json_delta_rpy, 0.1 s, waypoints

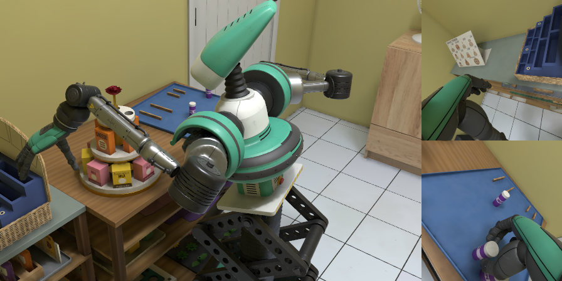R 284 -496 824, 0 0 -100, 97 25 0, 32, tips 15 23 124, 24 70 125, 6 70 125, -10 40 66, -22 39 59. L 359 490 1088, -1 0 -100, -81 -59 1, 96, tips 15 12 123, 21 -106 124, 4 -106 125, -13 -107 122, -28 -104 102. Base. Camera -412 1175 1753, 38 -77 -52, -89 -45 2

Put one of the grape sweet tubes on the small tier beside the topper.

{"right": {"position": {"x": 0.0, "y": -0.1, "z": 0.8}, "grip": 0.08, "thumb": {"thumb_x": 0.0, "thumb_y": 6.8, "thumb_z": -0.3}, "index": {"index_x": 0.0, "index_y": -7.1, "index_z": 0.0}, "middle": {"middle_x": 0.0, "middle_y": -6.5, "middle_z": -0.4}, "ring": {"ring_x": 0.2, "ring_y": 0.1, "ring_z": -1.4}, "little": {"little_x": 0.6, "little_y": 0.4, "little_z": -0.7}}, "left": {"position": {"x": 1.0, "y": 0.4, "z": -0.7}, "rotation": {"roll": 0.2, "pitch": -0.3, "yaw": -0.2}}}
